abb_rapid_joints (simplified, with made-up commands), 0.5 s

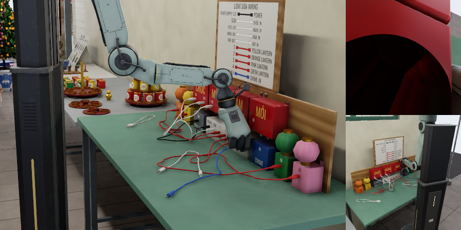R joints -3 7 79 -10 -72 80, 577 26 39, 6 45 -89, 33 -85 -41, 0, tips 21 44 128, 25 66 132, 8 54 75, -13 52 67. Torso joints 834. Base. Camera 314 -1598 546, 1 97 -23, 100 -1 2
MoveAbsJ [-3.0,7.1,79.0,-10.0,-72.1,80.2], v10, fine, tool0;
g_MoveTo 0.0;
Set_thumb [21.1,43.9,128.4];
Set_index [24.7,65.7,131.5];
Set_middle [8.1,54.4,75.2];
Set_ring [-13.4,52.0,67.0];
Set_torso [833.9];
Set_base [0.0,0.0,0.0];

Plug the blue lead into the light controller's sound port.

MoveAbsJ [-2.9,6.7,79.4,-10.0,-71.7,80.1], v10, fine, tool0;
Set_thumb [25.1,64.7,116.3];
Set_index [29.1,45.5,117.3];
Set_middle [8.1,54.3,75.4];
Set_ring [-13.4,52.0,67.1];
